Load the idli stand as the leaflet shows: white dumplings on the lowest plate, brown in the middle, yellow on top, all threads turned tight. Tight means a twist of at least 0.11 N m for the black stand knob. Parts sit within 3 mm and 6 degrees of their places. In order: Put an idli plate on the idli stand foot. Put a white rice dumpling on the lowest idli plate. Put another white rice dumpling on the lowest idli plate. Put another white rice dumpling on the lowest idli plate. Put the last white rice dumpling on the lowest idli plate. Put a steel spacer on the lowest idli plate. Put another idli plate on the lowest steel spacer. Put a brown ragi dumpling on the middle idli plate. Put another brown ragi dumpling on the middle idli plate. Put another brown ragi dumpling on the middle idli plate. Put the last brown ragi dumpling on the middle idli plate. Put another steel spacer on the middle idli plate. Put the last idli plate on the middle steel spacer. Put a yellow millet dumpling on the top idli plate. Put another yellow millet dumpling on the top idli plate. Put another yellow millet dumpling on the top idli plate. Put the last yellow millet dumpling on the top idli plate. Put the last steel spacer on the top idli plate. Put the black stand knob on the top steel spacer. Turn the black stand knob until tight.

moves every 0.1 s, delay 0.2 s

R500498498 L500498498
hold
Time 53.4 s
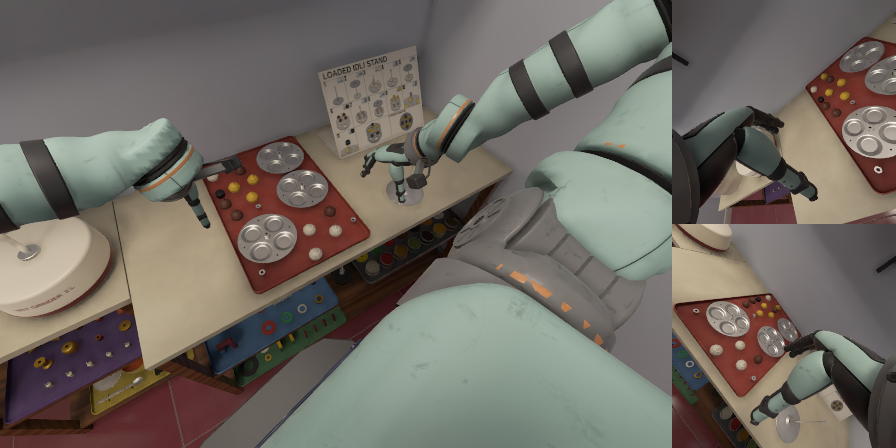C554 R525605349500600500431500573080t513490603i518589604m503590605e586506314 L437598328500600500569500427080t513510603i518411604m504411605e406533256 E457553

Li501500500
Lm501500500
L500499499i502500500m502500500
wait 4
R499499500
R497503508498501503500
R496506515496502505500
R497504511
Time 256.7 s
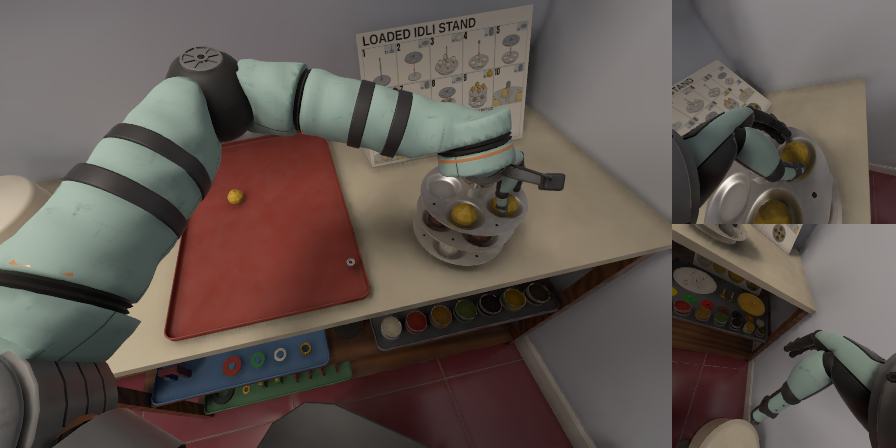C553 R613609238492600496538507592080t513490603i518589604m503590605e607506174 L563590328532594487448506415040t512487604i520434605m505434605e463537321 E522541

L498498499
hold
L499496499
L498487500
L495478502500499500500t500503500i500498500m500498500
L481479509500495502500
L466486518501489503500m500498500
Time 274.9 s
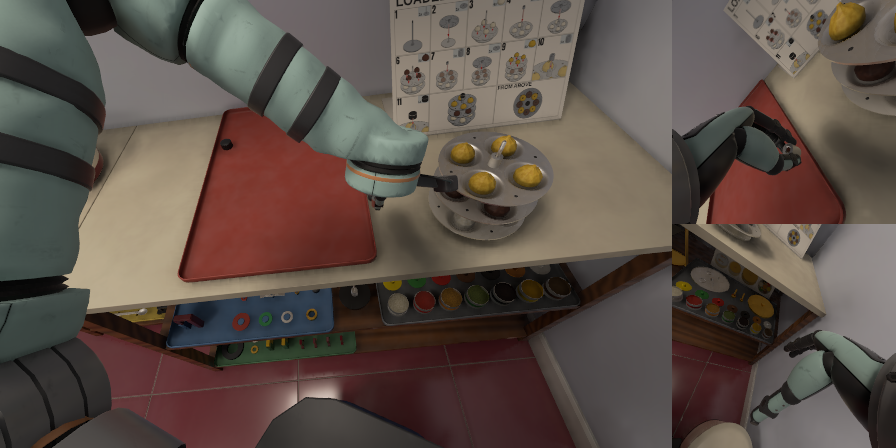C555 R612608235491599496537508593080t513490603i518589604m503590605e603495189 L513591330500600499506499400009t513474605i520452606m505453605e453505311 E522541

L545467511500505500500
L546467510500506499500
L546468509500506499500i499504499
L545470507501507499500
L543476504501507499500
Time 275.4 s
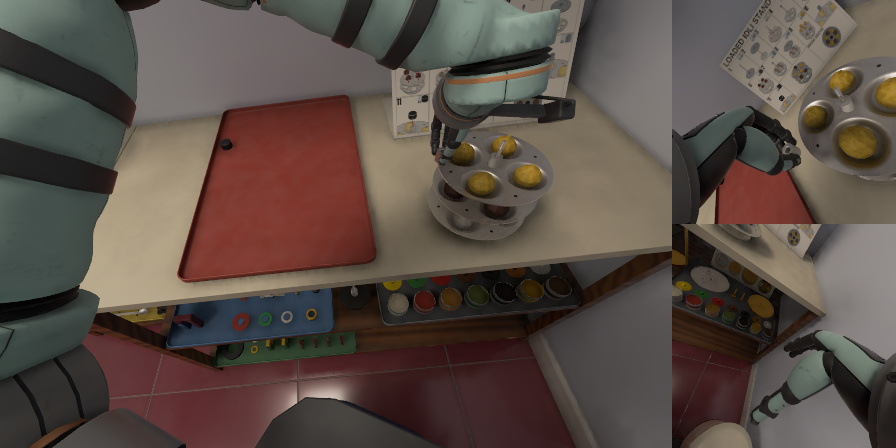C555 R612608235491599495537508593080t513490603i518589604m503590605e603494189 L539573336499600498496498400009t513474604i520453605m505453605e469504305 E522541

L532493502501506499500
L520509501501504499500
L509509501501502499500
hold
hold
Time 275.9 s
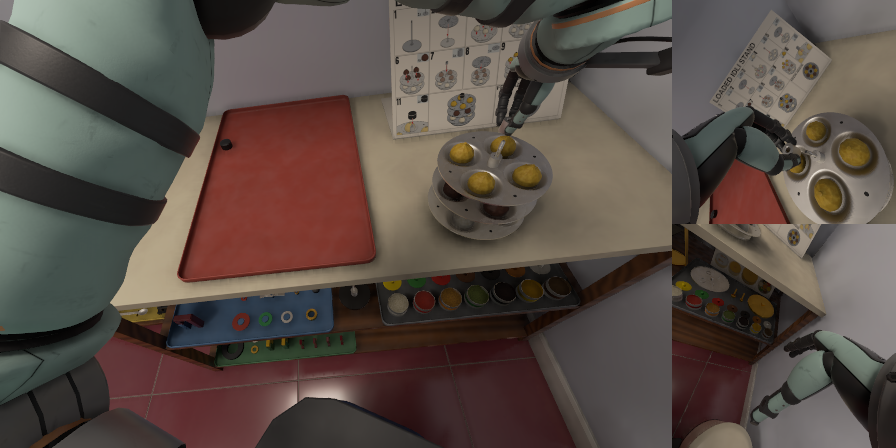C555 R612608235491599495537508593080t513490603i518589604m503590605e603494189 L557569337498600498485498401009t513474604i520452606m505453605e481508302 E522541

hold
L498502499500500499500
L499505500500500498500
L499506500
L498507500
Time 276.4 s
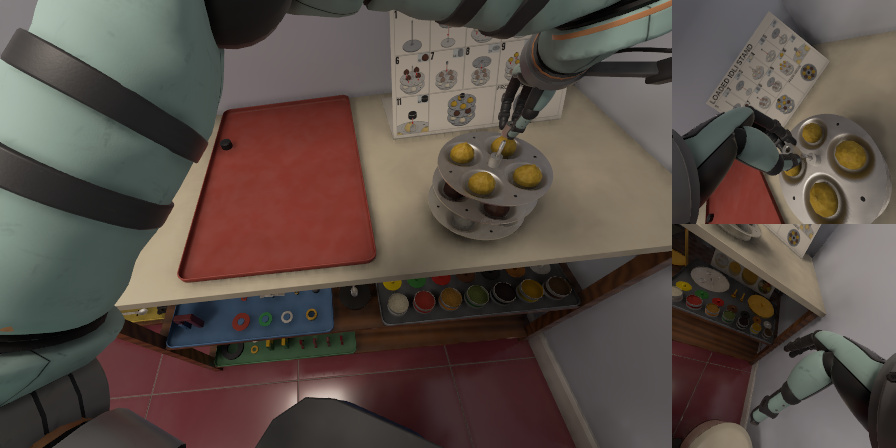C555 R612608235491599496537508593080t513490603i518589604m503590605e603494189 L557569337500600499485499401009t513474604i520452606m505453605e481509302 E522541

L498507499
L498505499
L498502499
hold
hold
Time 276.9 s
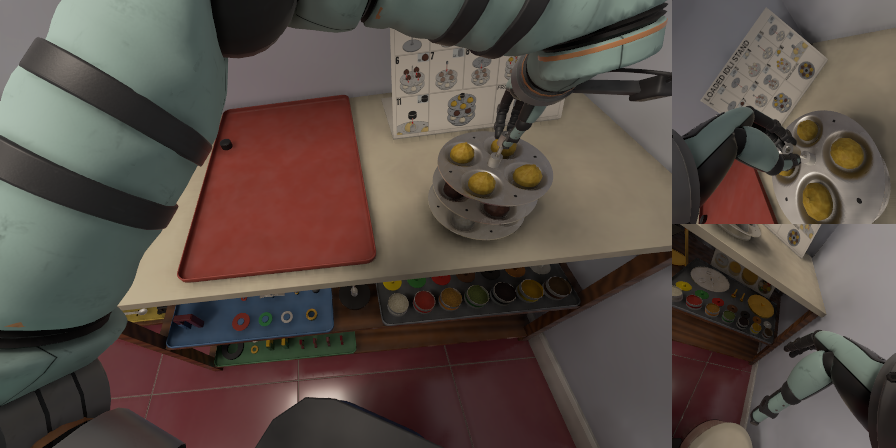C555 R612608235491599496537508593080t513490603i518589604m503590605e603494189 L557574338501600499485499401009t513474604i520452606m505453605e481511303 E522541

L499505500
L499510500
L499511499m500502499
L499509499t500495499i499503499m500502500
Lt500498500i500501500m500501500
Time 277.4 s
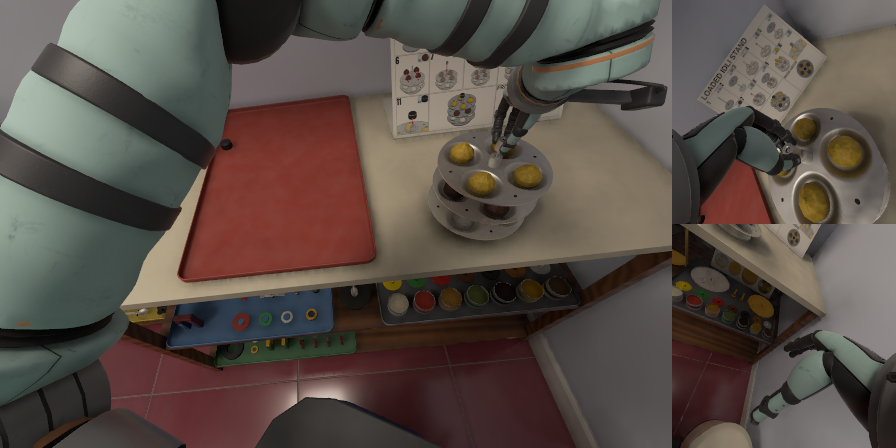C555 R612608235491599496537508593080t513490603i518589604m503590605e603494189 L557577338501600499485499401009t513474604i520452606m505453605e481513304 E522541

Lt500501500i500499500m500500499
L498499499t500501500i500499500m500499500
Lt500502500i500498500m500498500
Lt500502500i500497500m500497500
Lt500505500i500492500m500492500
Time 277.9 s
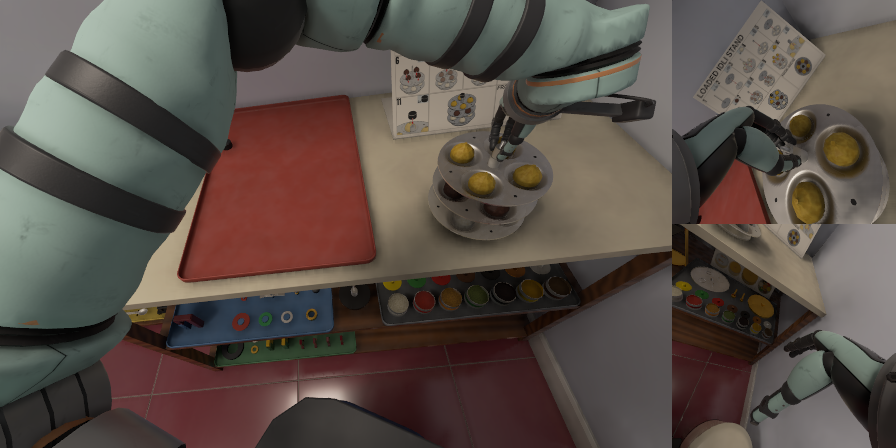C555 R612608235491599496537508593080t513490603i518589604m503590605e603494189 L557579338501600499485499401012t512476605i520451606m505452605e481513304 E522541

Li500491500m500492500
Lt500502499i500494499
hold
Lt500499500
hold
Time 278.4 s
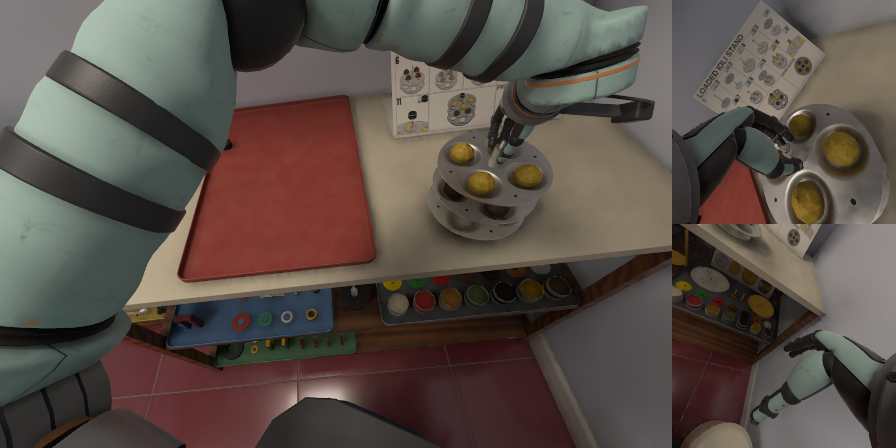C555 R612608235491599496537508593080t513490603i518589604m503590605e603494189 L557579338501600499485499401025t512480604i520442605m505443605e481513304 E522541

hold
Lm500499500
hold
L499497499
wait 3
L498486500
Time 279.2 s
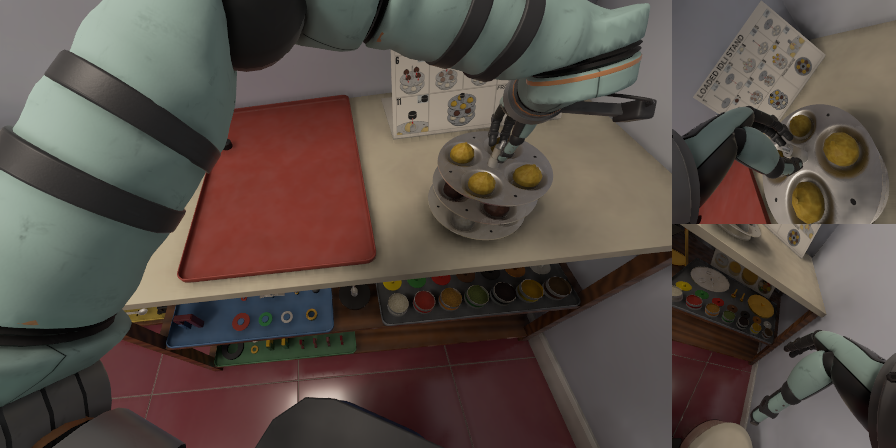C555 R612608235491599496537508593080t513490603i518589604m503590605e603494189 L557579338501600499485499401025t512480605i520442605m505442605e482513304 E522541

L496475501t500503500i500497500m500497500
L485473506500499500500t500507500i500492500m500493500
L471477512
L457490518500498500500
L447504523500497499500
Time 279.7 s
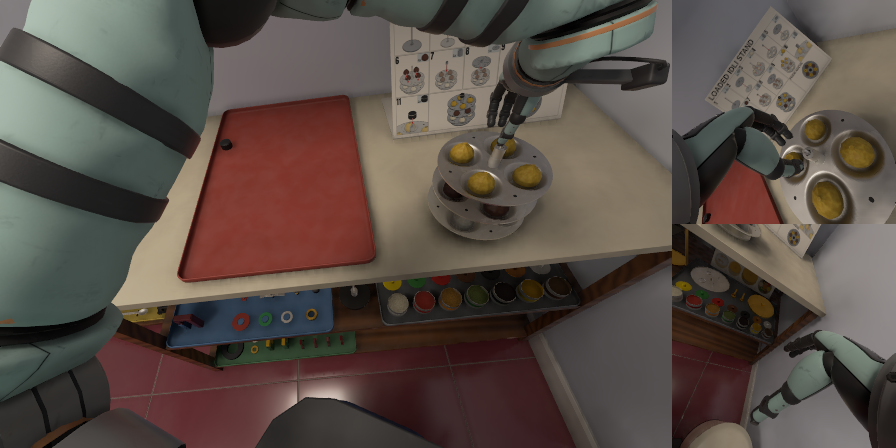C555 R612608235491599496537508593080t513490603i518589604m503590605e603494189 L551569341501600499486499401036t512485605i520436605m505436605e474507305 E522541

L444511525499496500500
L444513524499496500500
L445513523500497500500
L445513523500497500500
L444513524500496500500
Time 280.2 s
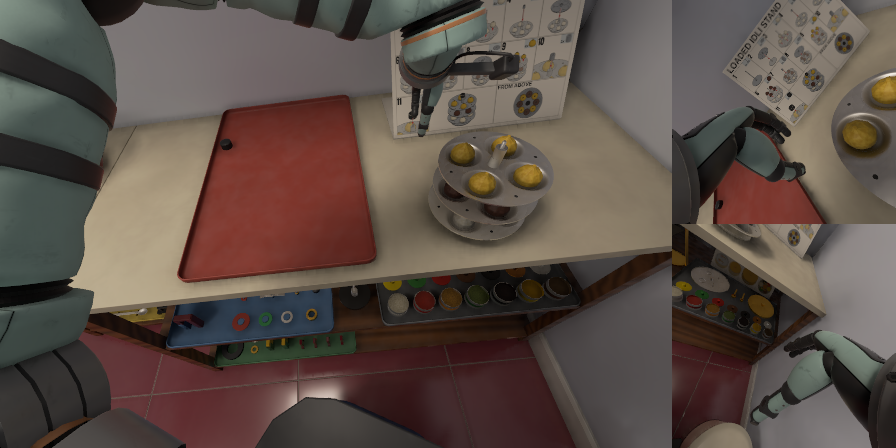C555 R612608235491599496537508593080t513490603i518589604m503590605e603494189 L522575354502600499492499400039t512486605i520434605m505435605e450506311 E522541

L445513524500496500500
L445513524500497501500
L445513524500497501500
L445512523500497500500
L444511524501496500500
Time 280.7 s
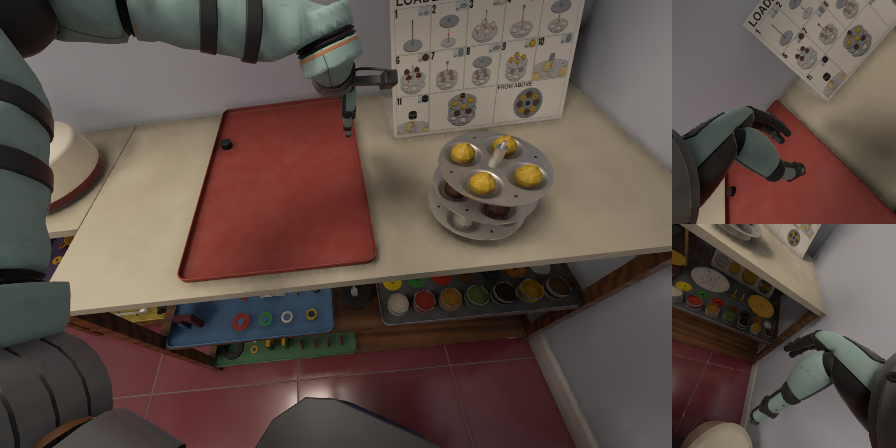C555 R612608235491599496537508593080t513490603i518589604m503590605e603495189 L492583367502600499498499400039t512486605i520434605m505435605e428512312 E522541

L444511524501496500500
L445511524500497500500
L445511524500497500500
L445511523501496500500
L445510523501496500500
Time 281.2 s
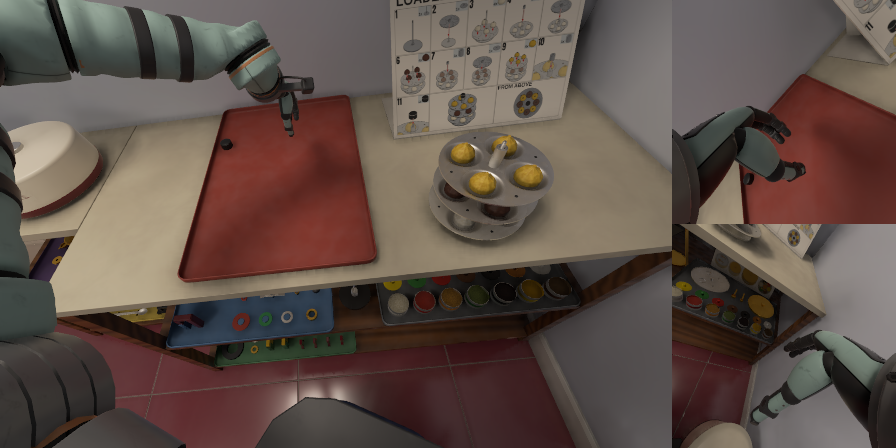C555 R612608235491599496537508593080t513490603i518589604m503590605e603495189 L462590381503600499504499400039t512486605i520434605m505435605e411519308 E522541

L445509524500497500500
L445510524500497500500
L446511524501497500500
L448513523501497500500
L452516521501497500500
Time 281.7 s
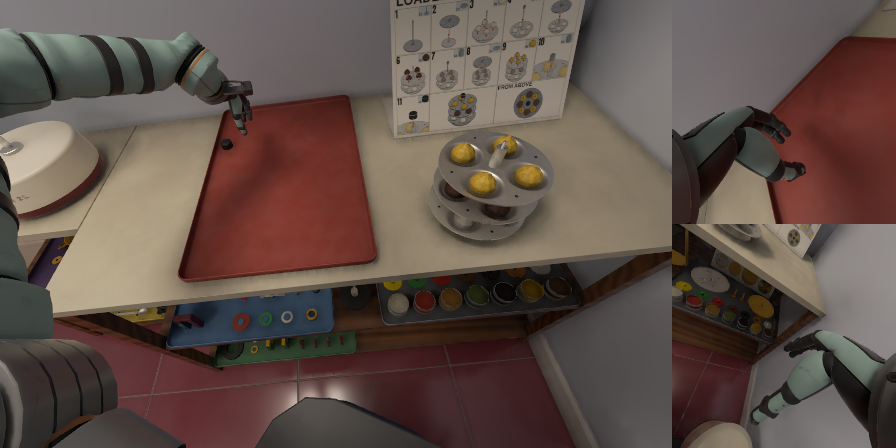C555 R612608235491599496537508593080t513490603i518589604m503590605e604495189 L431596395503600499510499401039t512486605i520434605m505435605e404527307 E522541

L464520515501497500500
L478521509
L490513504
hold
hold
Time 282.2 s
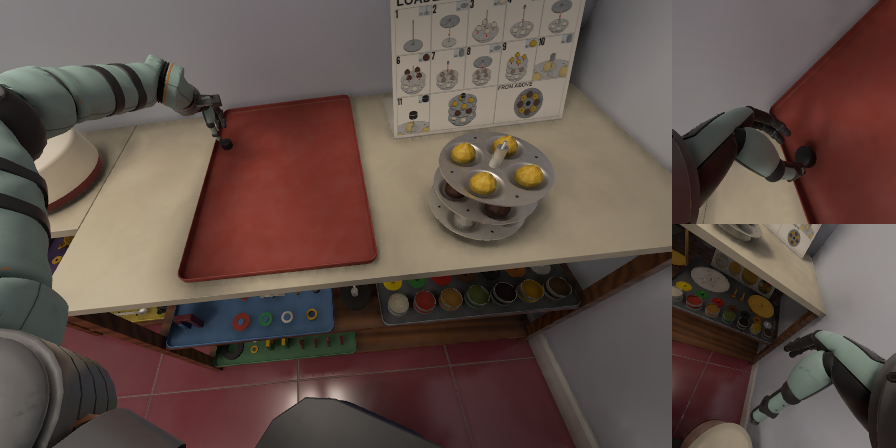C555 R612608235491599495537508593080t513490603i518589604m503590605e604494189 L414607402504600500514499401039t512486605i520434605m505435605e405537310 E522541

hold
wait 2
L501498499
L502498498
hold
hold
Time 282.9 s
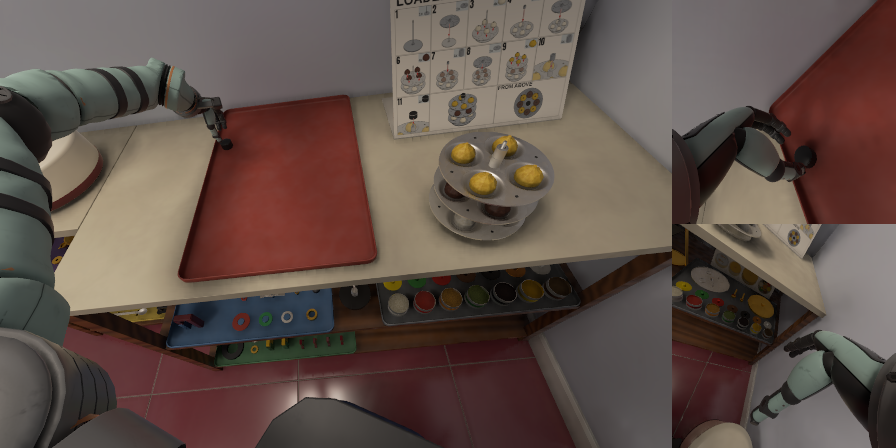C555 R612608235491599495537508593080t513490603i518589604m503590605e604494189 L415607402504600500514499401039t512486605i520434605m505435605e405537310 E522541

hold
L500508498
L500518498t500496500i500503500m500503500
L500518499t500494500i500505500m500505500
L500514499t500494500
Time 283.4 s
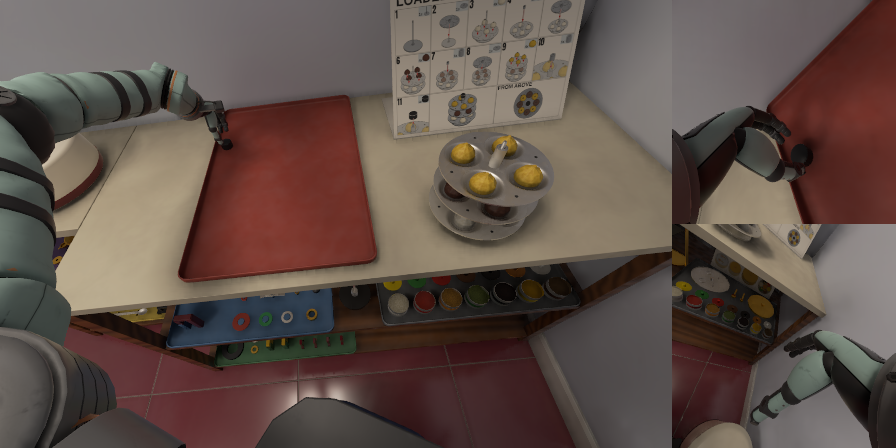C555 R612608235491599496537508593080t513490603i518589604m503590605e604495189 L415611402504600500514499401038t512486605i520435605m505435605e406539311 E522541

L500507498501500500500t500495500i500504500m500505500
Lt500496500i500504500m500505500
Lt500496500i500504500m500505500
Lt500501500i500504500m501500500
Lt500499499i499500500m500501499
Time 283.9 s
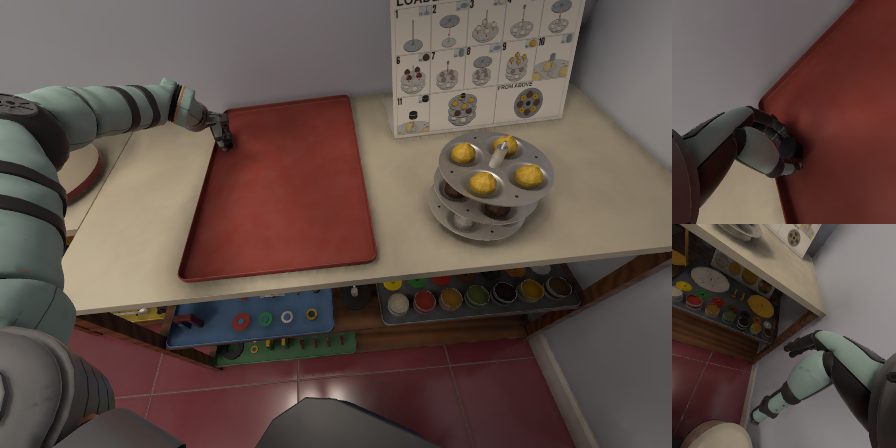C555 R612608235491599496537508593080t513490603i518589604m503590605e604494189 L415615402504600501514500401025t512480605i520441605m505442606e406541311 E522541

Lt501494499i499500500m500503499
Lt501490498i499501500m500504499
Lt501493499
Li500503499
Lt500495499
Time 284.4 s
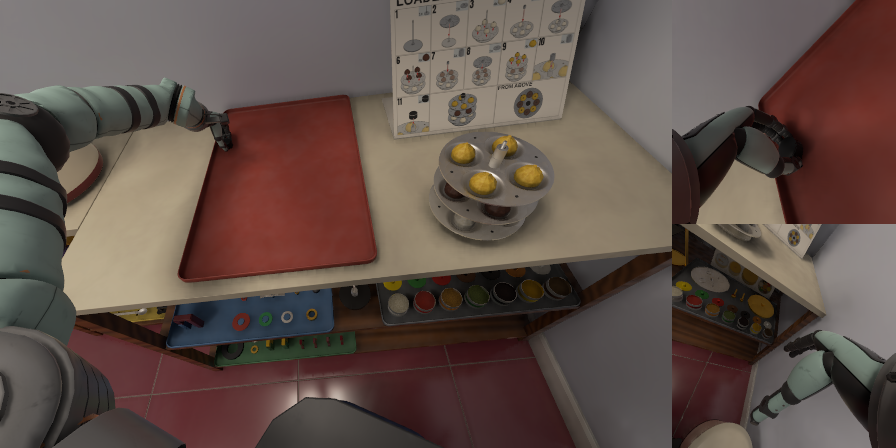C555 R612608235491599495537508593080t513490603i518589604m503590605e604494189 L415615402504600501514500401024t513478604i520441605m505442605e406541311 E522541

L500497499
L500488499t500494499
L503477497
L513470491e497477495
L525467485500501500500e496472492
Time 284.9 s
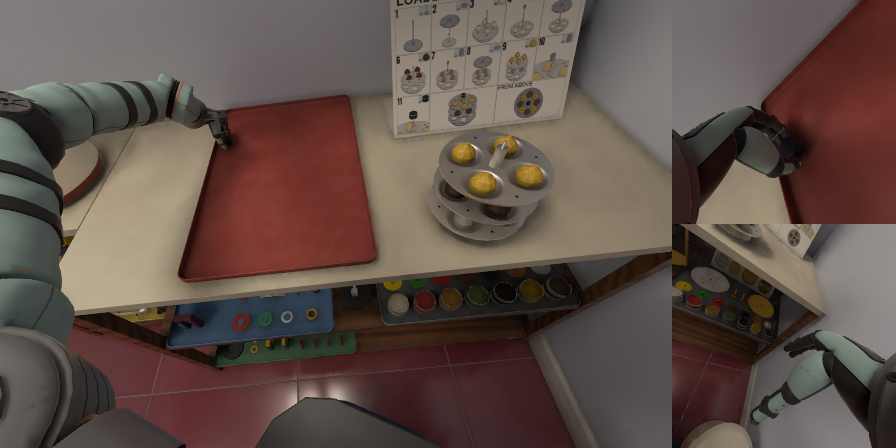C555 R612608235491599495537508593080t513490603i518589604m503590605e604494189 L415611402504600501514500401024t513479605i520442605m505442605e405538310 E522541

L537470478500502500500t500492499m500504499e497474492
L547474473499503500500t500492498i500503500e500476493
L551478470
L553482470499502499500m500505498
L554483472500502499500
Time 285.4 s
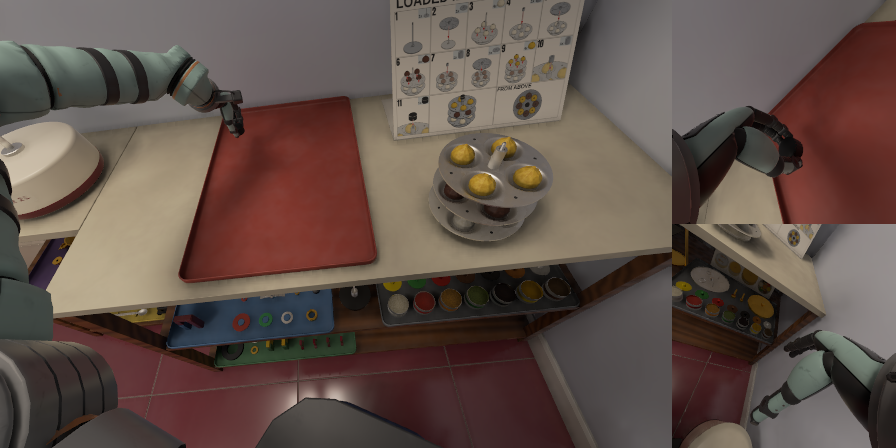C555 R612608235491599495537508593080t513490603i518589604m503590605e604495189 L436597390503600501511500401024t513478605i521441605m505442606e403524306 E522541

L554484472500502500500
L555484472499502500500
L555485472e526486509
L555486473499501500500e529486509
L555487474e534488510
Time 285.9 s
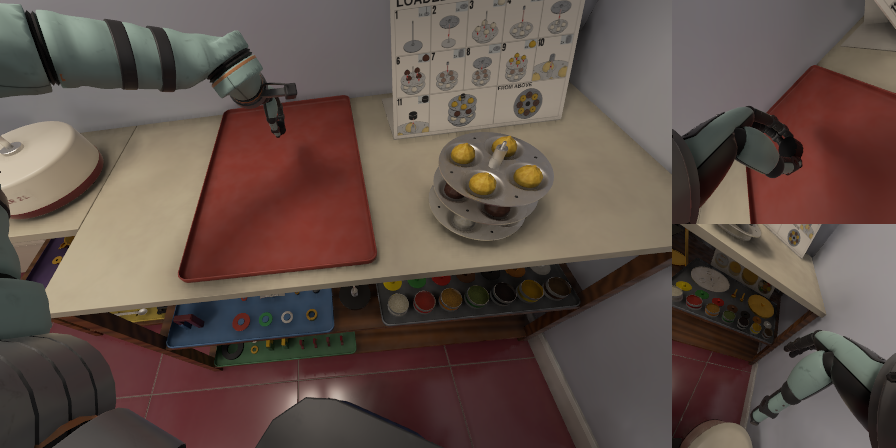C555 R612608235491599495537508593080t513490603i518589604m503590605e604495189 L466588376504600501508500400024t513478604i521442605m505442605e411517308 E522541

L556487475500501500500
L555486475
L555486475
L555485475
L554485476500501499500
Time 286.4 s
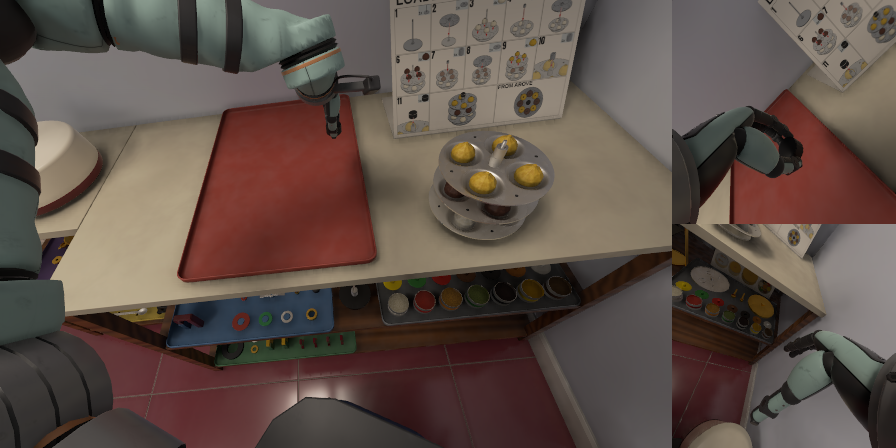C555 R612608235491599495537508593080t513490603i518589604m503590605e603494189 L497581362503600501507501400023t513478604i521442605m505442605e431510312 E522541

L554484476
L554482477
L553481477
L553481476
L553480477
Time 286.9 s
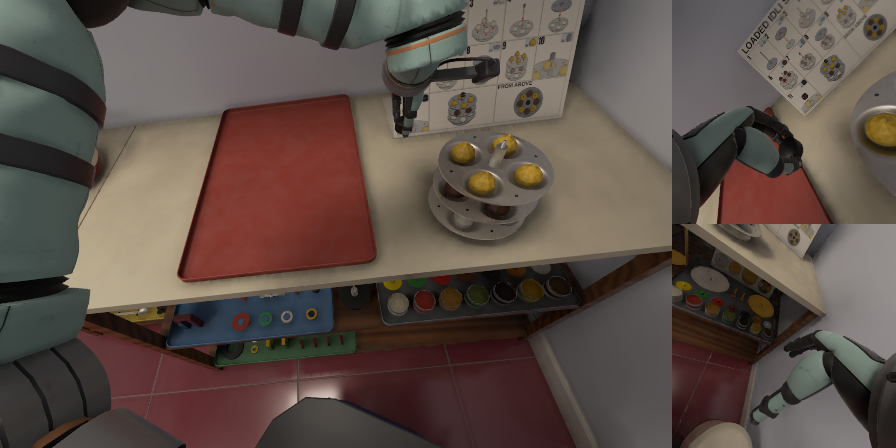C555 R612608235491599495537508593080t513490603i518589604m503590605e603494189 L527573349503600500506500400023t513478604i521442605m505442605e457506310 E522541

L551482477
L548487478
L537498483
L524509489
L511508495
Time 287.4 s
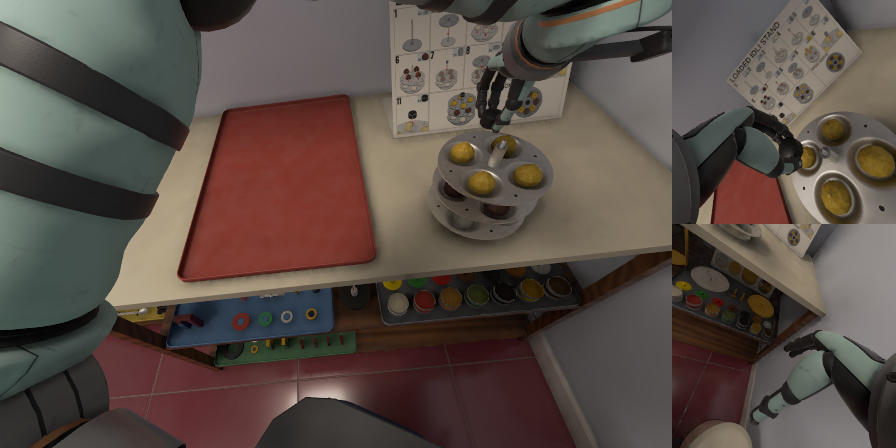C555 R612608235491599496537508593080t513490603i518589604m503590605e602494189 L554567338503600500506500400023t513478604i521442605m505442605e481507301 E522541

hold
hold
hold
hold
hold
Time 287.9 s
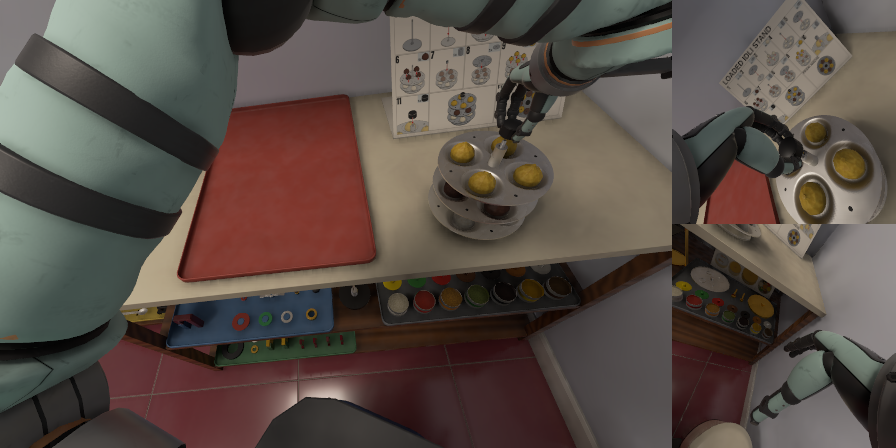C555 R612608235491599496537508593080t513490603i518589604m503590605e603494189 L557569336504600501506500400023t513478604i521442605m505442605e484509300 E522541

L498499500
L497499500
L497498500
hold
L498498499
hold
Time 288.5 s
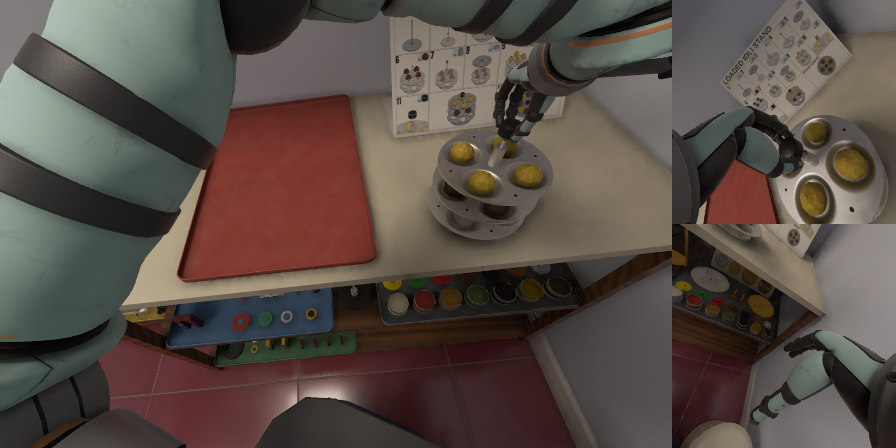C555 R612608235491599496537508593080t513490603i518589604m503590605e603494189 L557569337504600501506500400023t513478604i521442605m505442605e483509300 E522541

L499500499
L499502499
L498504499
L498505499
L499504499
L499504499
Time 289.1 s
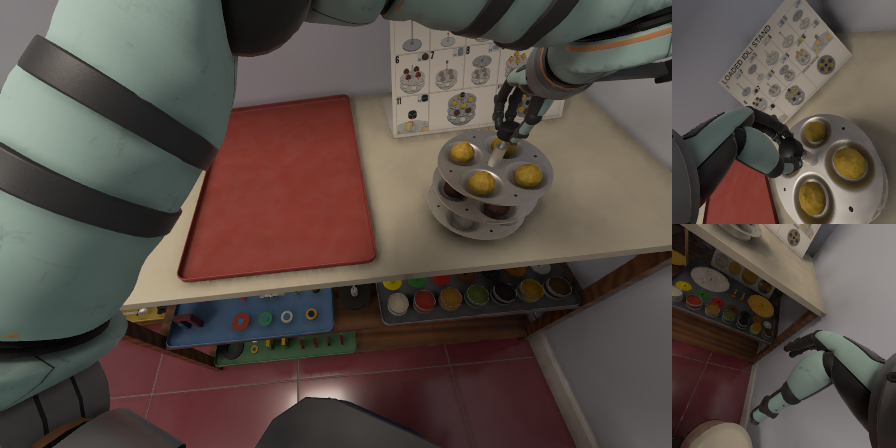C555 R612608235491599496537508593080t513490603i518589604m503590605e603494189 L557571337504600501506500400023t513478604i521442605m505442605e484510301 E522541

L498504500t501493498i499504499m499504499
L498505500
L498504499
hold
Lt500494499i500503499m500503499
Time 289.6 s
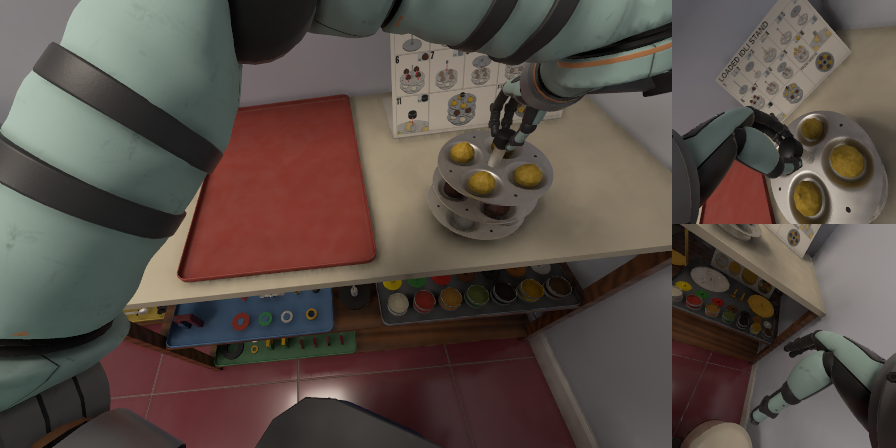C555 R612608235491599496537508593080t513490603i518589604m503590605e603494189 L557574337504600501506500400023t513478604i520442605m505443605e484511301 E522541

Lt500493499
Li499504499
L499499499500505501500
L499499500500515503500
L499499500500526503500
L499499500500533502500
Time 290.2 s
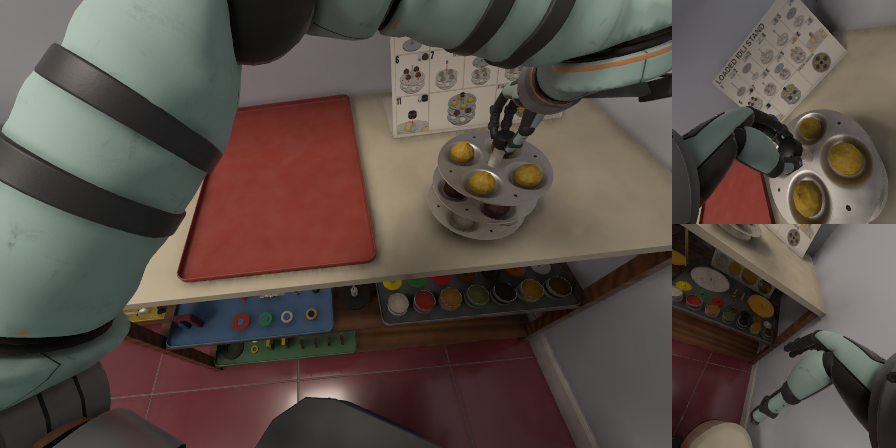C555 R612608235491599496537508593080t513490603i518589604m503590605e603494189 L557574337502600500496501400023t513478604i520442605m504442605e482511303 E522541

L498499500500537501500
L498499500499539500500
L498499500499536499500
L498499500500531499500
L498499500500523500500t500496500i500502500m500502500
